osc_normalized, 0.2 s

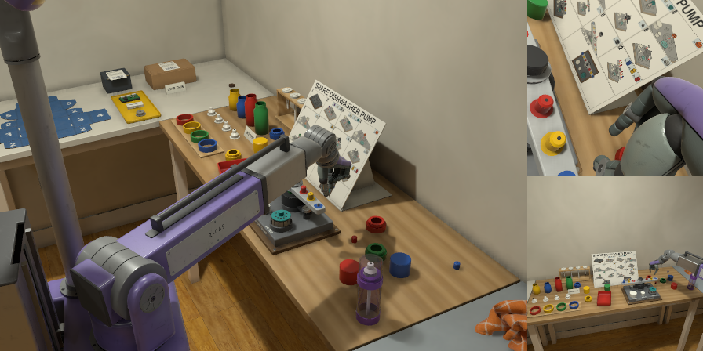R 625 420 995, -1 0 -100, 68 73 0, 10, tips 16 27 122, 15 68 123, 6 36 86, -9 31 76, -18 31 69. Base. Camera 105 -895 1856, 21 84 -50, 96 -27 -5

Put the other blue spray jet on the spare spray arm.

[0.323, -0.118, -0.047, 0.000, -0.007, -0.299, 0.78, 0.000, 0.000, 0.000, 0.000, 0.000, 0.000, 0.002, 0.001, 0.006, 0.002, 0.000, 0.008, -0.001, 0.003, 0.007, 0.000, 0.000, 0.000]
